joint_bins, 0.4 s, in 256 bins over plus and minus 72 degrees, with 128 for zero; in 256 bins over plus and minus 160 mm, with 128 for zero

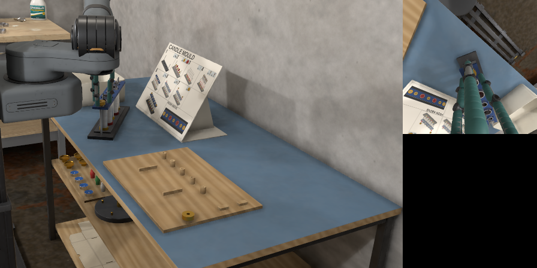R joints 37 -106 60 69 -15 59 154, 346 350 142, -1 1 -100, -98 18 1, 45. Torso joints 868. Base. Camera -216 -1268 693, 48 80 -37, 87 -50 5

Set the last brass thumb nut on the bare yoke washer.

135 123 122 131 127 132 125 89 128 128 128 128
